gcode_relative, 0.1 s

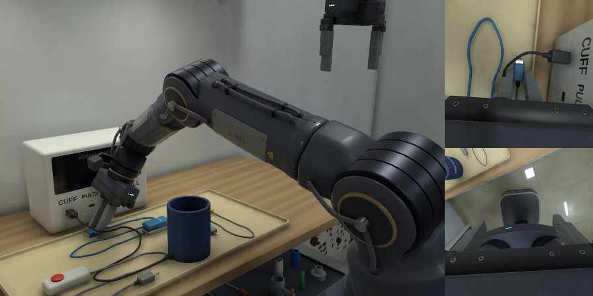R 377 -13 397, 0 0 -100, 0 -100 0, 110. L 653 443 25, 1 47 -88, 93 32 17, 17. Base. Camera -247 575 447, 86 -43 -26, -44 -90 1

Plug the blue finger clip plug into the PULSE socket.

T2 G91 G1 X1.2 Y-2.8 Z0.1 A0.0 B0.0 C0.0 S0.4
